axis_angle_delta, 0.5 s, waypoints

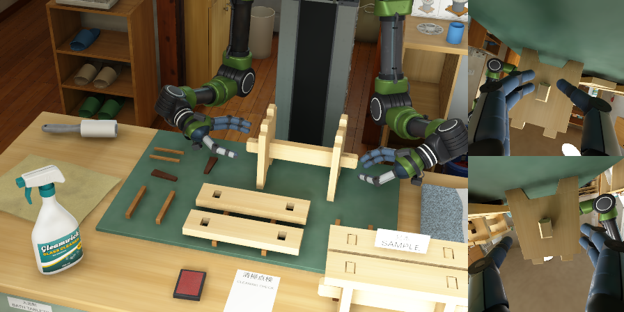R 493 -123 107, 2 99 -16, -100 3 8, 108, tips 0 -63 146, 12 61 147, -12 62 147. L 497 219 79, -15 -88 -45, 98 -8 -18, 34, tips 0 25 144, 12 -25 146, -12 -25 146. Base. Camera 1877 193 1058, -79 -19 -58, -24 97 2

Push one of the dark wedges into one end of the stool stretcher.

right position: 0.1 -2.1 1.1; rotation: 0.51 0.77 -0.39 39.8; gripper: 6.6; thumb: 0.0 2.1 -0.5; index: 0.0 -2.2 -0.6; middle: 0.0 -2.2 -0.6
left position: 0.1 1.3 4.2; rotation: -0.56 0.73 0.39 7.3; gripper: 0.8; thumb: 0.0 -1.2 -0.2; index: 0.0 1.0 -0.2; middle: 0.0 1.0 -0.2
base: 0.0 0.0 0.0
